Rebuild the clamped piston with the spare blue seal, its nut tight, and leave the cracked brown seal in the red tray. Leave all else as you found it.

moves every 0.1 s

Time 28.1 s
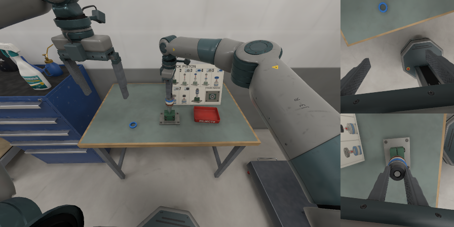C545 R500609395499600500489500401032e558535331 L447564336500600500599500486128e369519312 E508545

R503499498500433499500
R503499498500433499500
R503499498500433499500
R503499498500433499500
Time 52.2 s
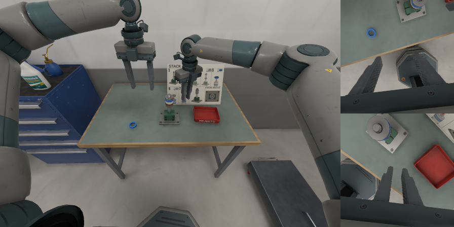C545 R523606384500600500585500553020e588536328 L471575363500600500599500486072e394521332 E508545

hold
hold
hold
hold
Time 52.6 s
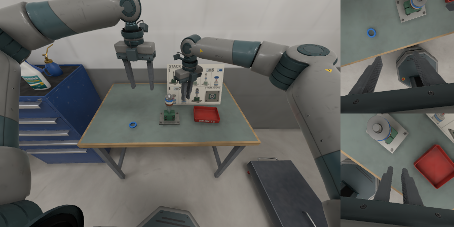C545 R523606384500600500585500553020e588536328 L471575363500600500599500486072e394521332 E508545

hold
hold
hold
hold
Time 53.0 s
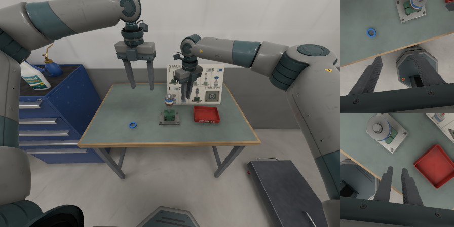C545 R523606384500600500585500553020e588536328 L471575363500600500599500486072e394521332 E508545

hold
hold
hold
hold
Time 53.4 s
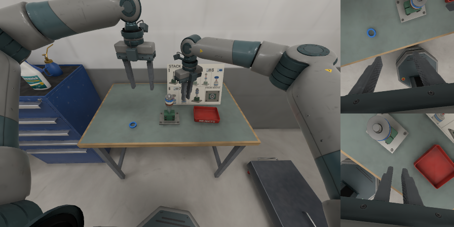C545 R523606384500600500585500553020e588536328 L471575363500600500599500486072e394521332 E508545

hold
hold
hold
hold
